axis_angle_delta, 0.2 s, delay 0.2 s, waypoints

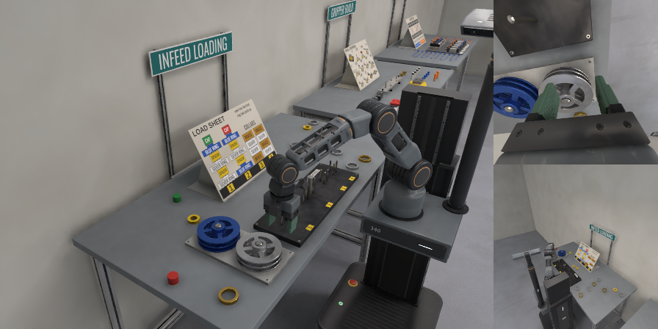R 529 -245 111, -1 1 -100, 0 100 1, 61. Base. Camera 1349 209 824, -72 -51 -48, -57 82 -1

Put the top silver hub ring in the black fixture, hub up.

position: 4.4 -2.5 -0.7; rotation: -0.62 -0.78 -0.06 1.0
base: 0.0 0.0 0.0
